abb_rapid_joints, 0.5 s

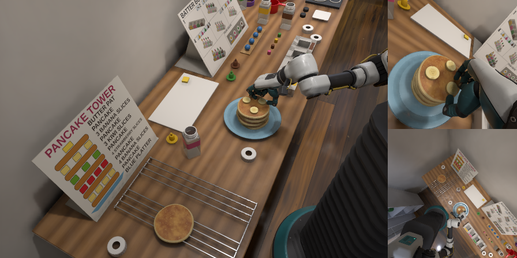R joints -18 30 124 -2 -82 56, 342 -386 938, 0 0 -100, 76 -65 0, 22, tips 16 21 106, 17 73 108, 6 43 75, -10 40 66, -21 39 59. Torso joints 455. Base. Camera 658 367 1760, -5 -63 -77, -99 13 -4
MoveAbsJ [-17.6,29.6,124.2,-2.1,-81.6,55.6], vmax, fine, tool0;
g_MoveTo 22.4;
Set_thumb [16.2,20.8,106.4];
Set_index [16.5,73.1,107.6];
Set_middle [5.8,43.4,74.6];
Set_ring [-9.5,40.0,65.7];
Set_little [-20.9,38.9,59.2];
Set_torso [455.1];
Set_base [0.0,0.0,0.0];

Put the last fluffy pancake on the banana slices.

MoveAbsJ [-10.1,21.7,126.5,-4.6,-83.1,41.1], vmax, fine, tool0;
g_MoveTo 22.7;
Set_thumb [16.1,21.3,106.4];
Set_index [16.5,72.9,107.4];
Set_middle [5.7,43.4,74.8];
Set_ring [-9.5,40.0,65.8];
Set_little [-21.2,38.9,58.6];
Set_base [0.0,0.1,0.0];
